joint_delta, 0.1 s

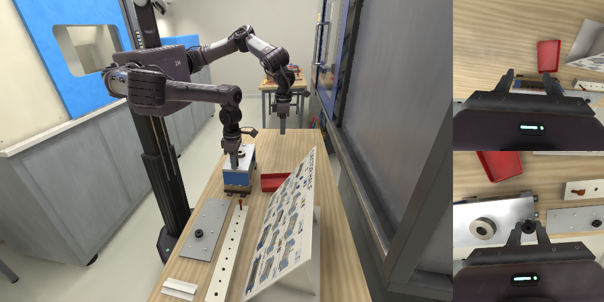R joints 94 28 -109 101 -73 0 150, 446 -94 148, -1 0 -100, 22 -98 0, 29. L joints 108 13 -120 69 -72 25 -21, 589 104 238, 0 0 -100, 25 -97 0, 62. Torso joints 858. Base. Camera 806 -739 624, -45 75 -49, 88 47 -10

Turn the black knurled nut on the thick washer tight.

R500500500499500501499515 B500500500
